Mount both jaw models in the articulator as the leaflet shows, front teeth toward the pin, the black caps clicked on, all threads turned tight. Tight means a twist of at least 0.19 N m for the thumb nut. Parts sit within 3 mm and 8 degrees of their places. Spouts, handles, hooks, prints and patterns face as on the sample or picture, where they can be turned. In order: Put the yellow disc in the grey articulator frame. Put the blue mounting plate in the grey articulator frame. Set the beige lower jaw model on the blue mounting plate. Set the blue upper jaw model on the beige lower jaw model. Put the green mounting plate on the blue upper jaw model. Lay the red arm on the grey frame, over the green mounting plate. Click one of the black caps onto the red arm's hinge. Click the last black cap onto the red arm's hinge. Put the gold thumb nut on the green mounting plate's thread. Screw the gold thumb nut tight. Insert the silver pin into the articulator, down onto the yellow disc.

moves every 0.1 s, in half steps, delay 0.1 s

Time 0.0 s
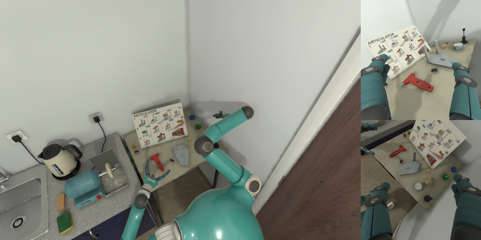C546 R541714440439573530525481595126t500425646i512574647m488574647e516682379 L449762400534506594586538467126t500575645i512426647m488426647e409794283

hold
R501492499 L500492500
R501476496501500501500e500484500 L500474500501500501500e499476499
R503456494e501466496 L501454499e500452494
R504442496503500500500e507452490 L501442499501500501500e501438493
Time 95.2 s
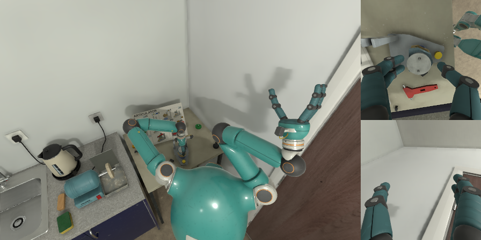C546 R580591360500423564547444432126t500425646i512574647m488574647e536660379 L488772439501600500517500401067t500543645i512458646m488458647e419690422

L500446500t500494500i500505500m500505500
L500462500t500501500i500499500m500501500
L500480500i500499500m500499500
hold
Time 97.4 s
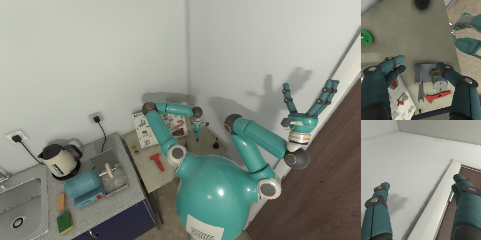C546 R592591366511423563535444425126t500425646i512574647m488574647e552660392 L515762460501600500499500400064t500541645i512460646m488460647e442686452

hold
L502502507500492500500
L502504513500482500500
L504510523500468500500
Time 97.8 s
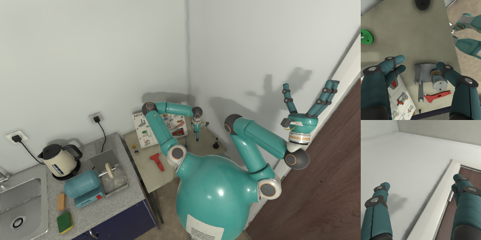C546 R592591366511423563535444425126t500425646i512574647m488574647e552660392 L515762461501600500504500400064t500541645i512460646m488460647e442686453

L505514535500454500500
L507516545500438500500
L509518552500430500500e523504513
L509522555501426501500e523502513
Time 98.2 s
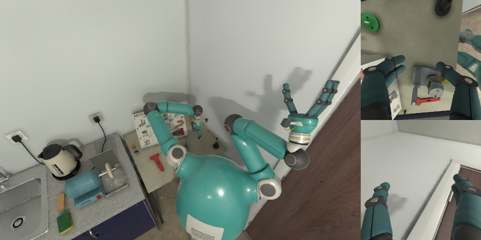C546 R592591366511423563535444425126t500425646i512574647m488574647e552660392 L516765469500600500540500408064t500541645i512460646m488460647e446688455

L509520555501426501500e525506515
L507520554500426500500e523506513
L507522554500426500500
L509518555503426500500
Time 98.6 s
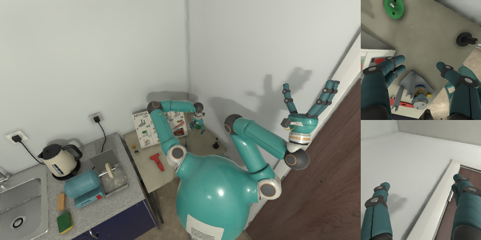C546 R592591366511423563535444425126t500425646i512574647m488574647e552660392 L518769479500600500578500438064t500541645i512460646m488460647e450689457

L510520553501426501500
L509522555501426501500
R500500500 L509522555500426500500
L507520554500426500500e532510513
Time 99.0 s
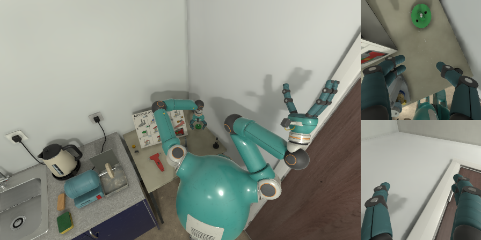C546 R592591366511423563535444425126t500425646i512574647m488574647e552660392 L520773491499600500599501488064t500541645i512460646m488460647e456692461

L509520552500426500500e534508513
L509520555501426501500
L509520555501426501500
L509522552501428501500
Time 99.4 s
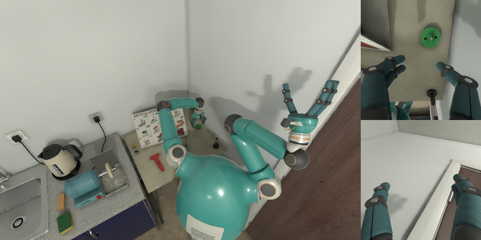C546 R592591366511423563535444425126t500425646i512574647m488574647e552660392 L522778502499600499591501542064t500541645i512460646m488460647e463695464

L507524548500434500500
L504526537501448499500
L505524527503462500500
L503520514501480501500
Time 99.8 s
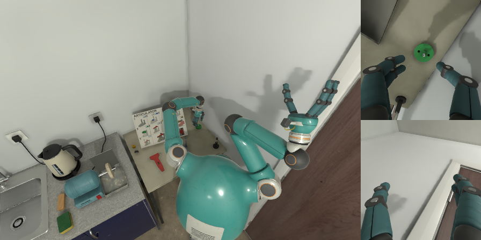C546 R592591366511423563535444425126t500425646i512574647m488574647e552660392 L523783512499600499561502579064t500541645i512460646m488460647e470700467

L502514507500492500500
hold
L500502500
hold
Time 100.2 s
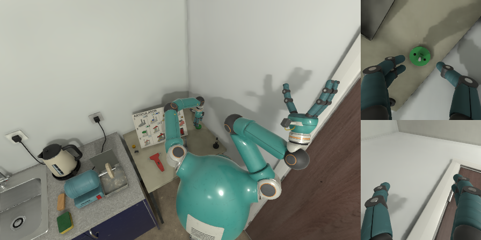C546 R592591366511423563535444425126t500425646i512574647m488574647e552660392 L524786515499600499553501585064t500541645i512460646m488460647e473702467

hold
L499508499
L497516500
L497526500
L497532500
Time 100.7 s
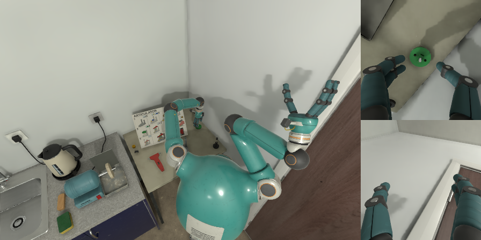C546 R592591366511423563535444425126t500425646i512574647m488574647e552660392 L524788514499600499553501585064t500541645i512460646m488460647e473703468

L499534499
L499530499
L499520499
L500510500
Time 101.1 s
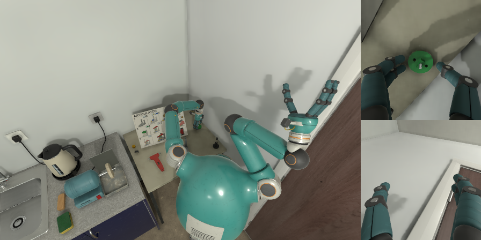C546 R592591366511423563535444425126t500425646i512574647m488574647e552660392 L523795514499600499553501584064t500541645i512460646m488460647e473707468

L500504500
hold
Lt500496500i500504500m500504500
Lt500495500i500505500m500505500
hold
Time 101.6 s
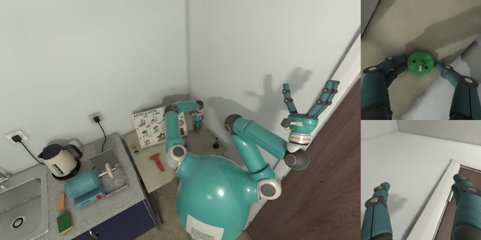C546 R592591366511423563535444425126t500425646i512574647m488574647e552660392 L523795514500600499553501584062t500540645i512461646m488460647e473707468

Lt500495500i500505500m500505500
Lt500495500i500505500m500505500
Li500505500m500505500
Lt500495500i500505500m500505500
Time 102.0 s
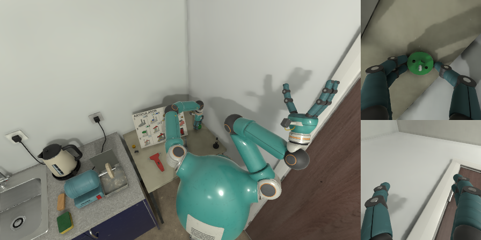C546 R592591366511423563535444425126t500425646i512574647m488574647e552660392 L523795514500600499554501584054t500537645i512466646m488464647e473707468

Li500500501m500505500
Lt500501500i500499500m500505500
Lt500497500i500503500m500502500
Lt500491499i500507499m500506499
Lt500485497i500511498m500509498
Lt500484497i500511498m500511498
Li500512498m500511498
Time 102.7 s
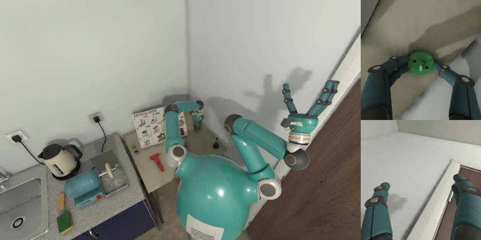C546 R592591366511423563535444425126t500425646i512574647m488574647e552660392 L523795514500600499553501584049t500534645i512468647m488468646e473707468

Lt500485497m500512498
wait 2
L499500499
L498492493500502500500
L497480480500506500500
L496466463500512500500e477462489
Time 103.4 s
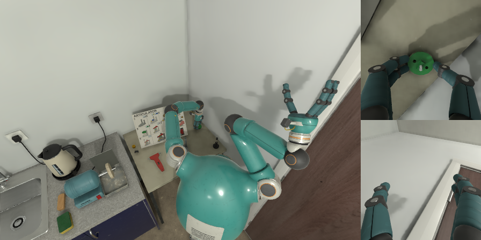C546 R592591366511423563535444425126t500425646i512574647m488574647e552660392 L523795514500600499554501584048t500534645i512469647m488468647e473706468

L495458441500522500500
L498454424500530500500
L501458408499534501500
L508458404499538501500t500490498i500509498m500509498
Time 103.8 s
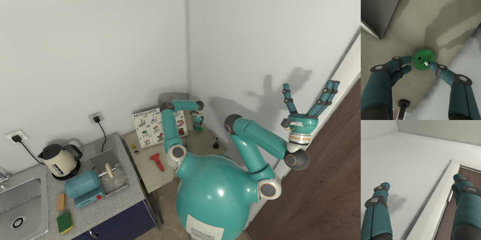C546 R592591365511423563535444425126t500425646i512574647m488574647e552660392 L522787502500600500566500575030t500523643i512477645m488476645e465697465

L517458406500538500500t500503503i500500502m500499502
L514474439499524499500t500502503i500501502m500501502
L506490479t500501503i500501502m500500502
Li500504501m500503501
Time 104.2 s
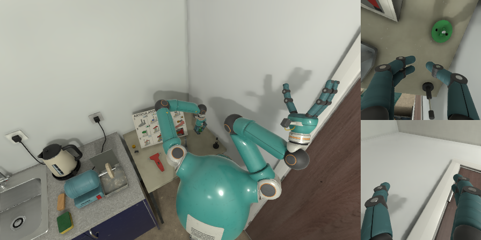C546 R592591365511423563535444425126t500425646i512574647m488574647e552660392 L525778484500600501582500557023t500520644i512481646m488479646e460690462

L500502503499500501500t500496500i500505500m500504500
Lt500495500i500505500m500505500
Lt500495500i500506500m500505500
Lt500496500i500505500m500505500
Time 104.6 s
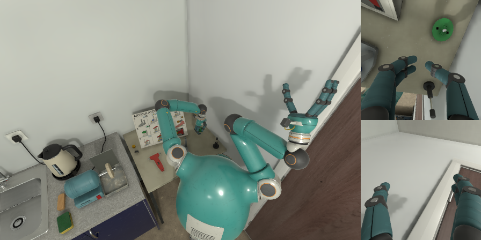C546 R592591366511423563535444425126t500425646i512574647m488574647e552660392 L525779484499600500582501557014t500516645i512486647m488484647e460690462

L500500500t500495500i500505500m500505500
Lt500495500i500506500m500505500
Lt500495500i500505500m500505500
Lt500498500i500502500m500502500
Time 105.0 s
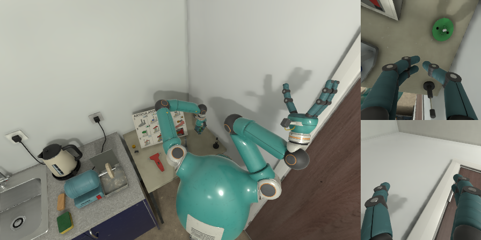C546 R592591366511423563535444425126t500425646i512574647m488574647e552660392 L525779484499600499582501557004t500511645i512491647m488489647e460690462

L500500503500502500500t500511500i500488500m500491500
L500502506500506500500t500520500i500479500m500481500
L500504514500512500500t500527500i500474500m500474500
L502504521500518500500t500524500i500475500m500476500
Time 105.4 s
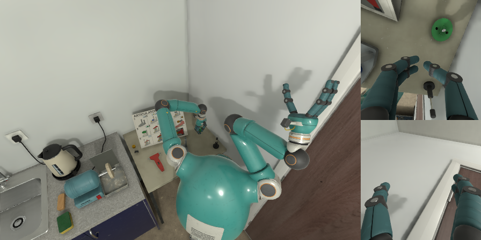C546 R592591366511423563535444425126t500425646i512574647m488574647e552660392 L525779484499600499583501555016t500518646i512485647m488484647e460691462

L501504528500524500500
L501506534500528500500
L503506538500532500500
L503508538500534500500
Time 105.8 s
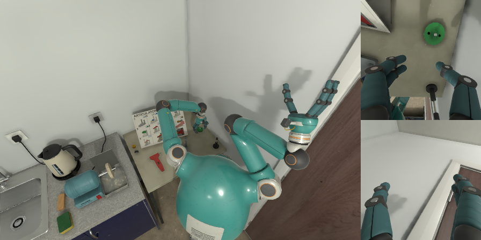C546 R592591366511423563535444425126t500425646i512574647m488574647e552660392 L525780491499600500593501538063t500541646i512461647m488461647e463694463

L503508538500532500500
L503506538500532500500
L503508538500532500500
L503512535500530500500
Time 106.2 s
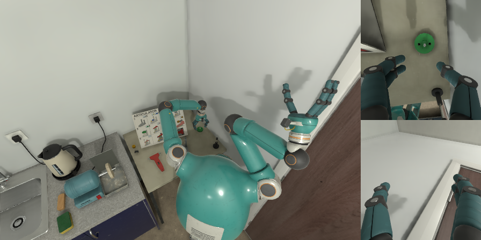C546 R592591366511423563535444425126t500425646i512574647m488574647e552660392 L526781499499600499599501517064t500541646i512460647m488460647e465697465

L501516528501524499500
L499518521501518499500
L500516514500512500500
L503514506500506500500
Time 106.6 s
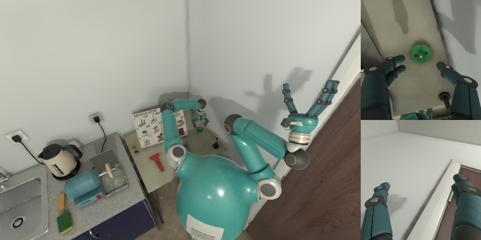C546 R592591366511423563535444425126t500425646i512574647m488574647e552660392 L526784505499600500600501499064t500541646i512460647m488460647e467700466

L501508501
hold
hold
hold
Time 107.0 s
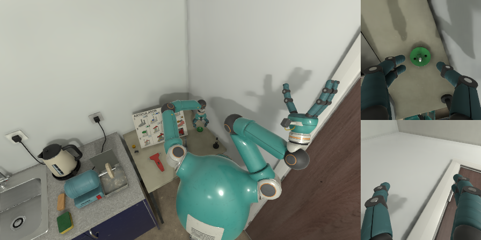C546 R592591366511423563535444425126t500425646i512574647m488574647e552660392 L526786506499600500600501496064t500541646i512460647m488460647e468702466

hold
L500506500
L499516501
L499528501
L499534501
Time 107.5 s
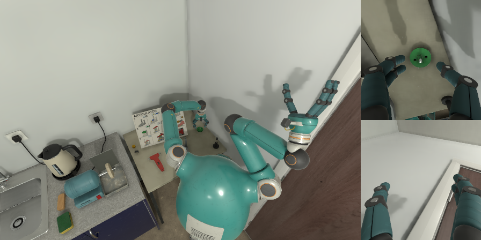C546 R592591366511423563535444425126t500425646i512574647m488574647e552660392 L526788506499600500600501496064t500541646i512460647m488460647e468703467

L499534501501500501500
L500528500
L500520500
L501510501
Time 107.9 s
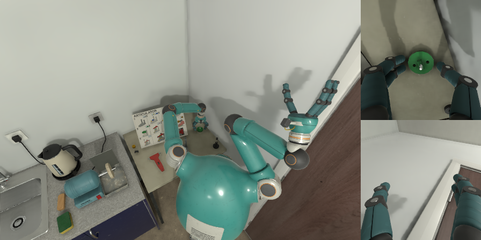C546 R592591366511423563535444425126t500425646i512574647m488574647e552660392 L526795506498600500600502496064t500541646i512460647m488460647e470707467

L500504500
L500504500
hold
Lt500496500i500504500m500504500
Lt500495500i500505500m500505500
hold
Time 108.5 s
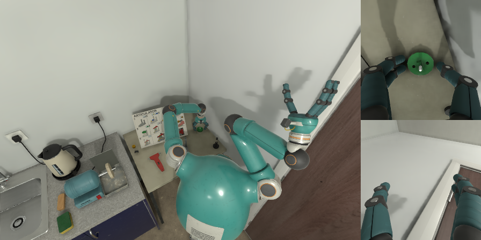C546 R592591366511423563535444425126t500425646i512574647m488574647e552660392 L526795506499600501600501496062t500541645i512461647m488461647e470707467

Lt500495500i500505500m500505500
Lt500495500i500505500m500505500
Lt500495500i500505500m500505500
Lt500495500i500505500m500505500
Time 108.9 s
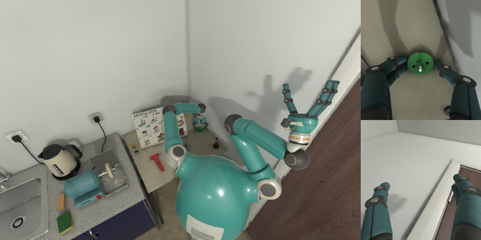C546 R592591366511423563535444425126t500425646i512574647m488574647e552660392 L526795506499600501600501496055t500537646i512465647m488466647e470707467

Lt500495500i500505500m500501500
Lt500499500i500505500
Lt500497499i500502499m500502499
Lt500492499i500506499m500507499
Lt500486497i500509498m500511498
Lt500484497i500511498m500511498
Lt500484497m500511498
Lt500484497i500511498
hold
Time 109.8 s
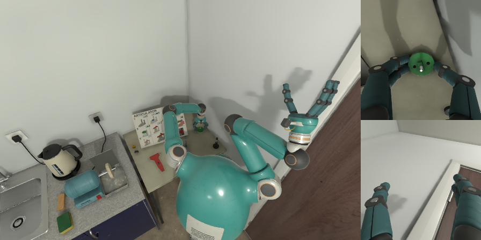C546 R592591366511423563535444425126t500425646i512574647m488574647e552660392 L526795506499600501600501496048t500535645i512470647m488469646e470707467

hold
L497494500e503490500
L497486500
L500478500
L500480500
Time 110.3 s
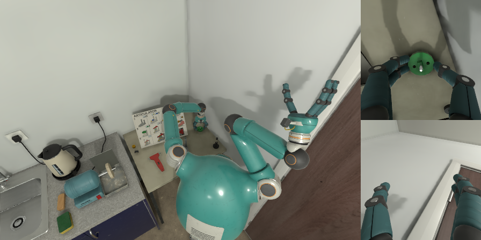C546 R592591366511423563535444425126t500425646i512574647m488574647e552660392 L526793506499600500600501496048t500534645i512469647m488468647e469705467

L500486500
hold
hold
hold
L501494499
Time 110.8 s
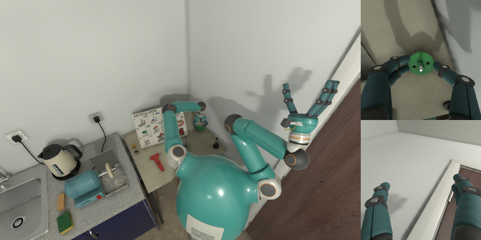C546 R592591366511423563535444425126t500425646i512574647m488574647e552660392 L526791506499600500600501496048t500534645i512469647m488468647e469704467

L503488494500502500500
L502478480500506500500
L503470465500512500500
L508460445500520500500
